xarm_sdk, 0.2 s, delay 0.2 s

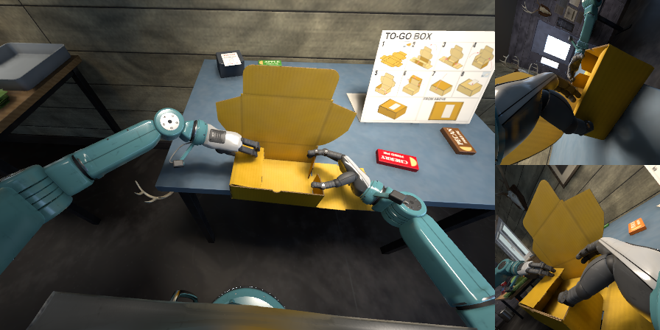R 469 -155 886, 1 99 -12, 99 1 12, 80, tips 16 0 124, 21 96 126, 4 96 124. L 525 43 870, 35 -42 -84, 20 91 -37, 56, tips 15 -11 124, 22 -83 126, 5 -83 125. Base. Head 4 54. Camera 151 6 1324, 59 4 -81, 7 -100 0
right.set_servo_cartesian([469.3, -154.6, 886.3, 136.3, -80.3, 133.8])
right.set_gripper_position(713)
right.move_thumb(15.6, 0.2, 123.8)
right.move_index(20.8, 95.7, 125.6)
right.move_middle(3.7, 95.6, 124.4)
left.set_servo_cartesian([525.1, 43.2, 869.6, -156.2, 23.7, 177.5])
left.set_gripper_position(498)
left.move_thumb(14.8, -11.3, 124.5)
left.move_index(21.6, -82.6, 126.0)
left.move_middle(4.6, -82.6, 125.4)
base.move(0.0, 0.0, 0.0)
head.move(4.0, 54.0)

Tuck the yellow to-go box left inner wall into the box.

right.set_servo_cartesian([467.8, -153.8, 878.3, 134.5, -80.0, 135.7])
right.set_gripper_position(730)
right.move_thumb(5.5, -1.8, 122.8)
right.move_index(20.7, 95.9, 125.9)
right.move_middle(2.9, 94.6, 125.3)
left.set_servo_cartesian([520.8, 39.3, 853.1, -172.7, 30.7, 177.2])
left.set_gripper_position(497)
left.move_thumb(14.8, -10.9, 124.8)
left.move_index(21.6, -81.6, 125.0)
left.move_middle(4.1, -82.4, 125.0)
head.move(4.1, 54.0)
